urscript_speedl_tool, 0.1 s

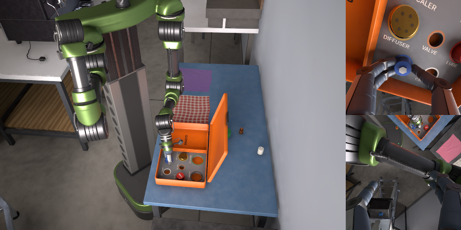R -393 673 908, 0 100 0, 61 0 -79, 113, tips 0 -66 146, 12 64 147, -12 64 147. L -84 1298 976, 0 100 0, 18 0 -98, 28, tips 0 23 145, 12 -23 147, -12 -21 146. Base. Camera 1334, -3 70 71, 100 5 0

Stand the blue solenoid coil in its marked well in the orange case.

speedl(in_tool([0.000, 0.000, 0.000, 0.00, 0.00, 0.00]), a=5) # right
rq_move(54) # right
set_thumb([0.000, 0.000, 0.000]) # right
set_index([0.000, 0.000, 0.000]) # right
set_middle([0.000, 0.000, 0.000]) # right
speedl(in_tool([0.000, 0.000, 0.000, 0.00, 0.00, 0.00]), a=5) # left
rq_move(190) # left
set_thumb([0.000, 0.017, -0.003]) # left
set_index([0.000, -0.021, -0.001]) # left
set_middle([0.000, -0.016, -0.001]) # left
set_base([0.000, 0.000, 0.00])
